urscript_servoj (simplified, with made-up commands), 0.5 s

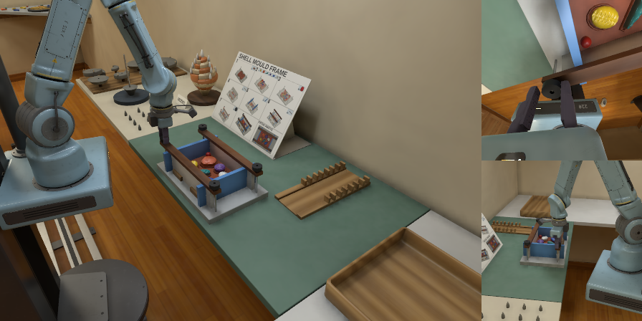R joints -27 23 -29 141 24 26 137, 372 14 118, -3 1 -100, 14 -99 -1, 36. Torso joints 510. Base. Camera 265 -962 657, 29 78 -55, 94 -35 0
servoj([-0.4747, 0.4071, -0.5080, 2.4622, 0.4137, 0.4608, 2.3880])
rq_move(129)
set_torso([0.510])
set_base([0.000, 0.000, 0.0000])

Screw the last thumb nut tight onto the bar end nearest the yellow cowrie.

servoj([-0.2418, 0.3870, -0.1822, 2.4202, 0.1294, 0.4414, 1.5702])
set_base([0.000, 0.000, 0.0004])
